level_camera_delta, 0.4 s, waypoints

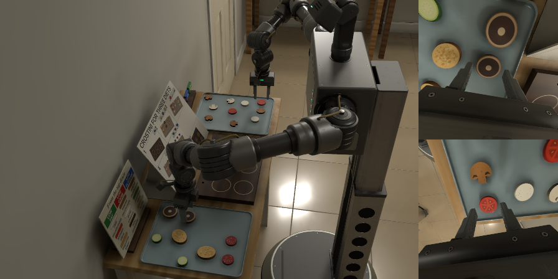R 177 1300 1819, 0 100 0, -99 0 11, 47. L -148 1301 1130, 0 100 0, 29 1 96, 61. Base. Camera 1346, -3 65 76, 100 5 0

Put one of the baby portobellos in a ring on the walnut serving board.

R500500500 L500523501500500501492 B500500500
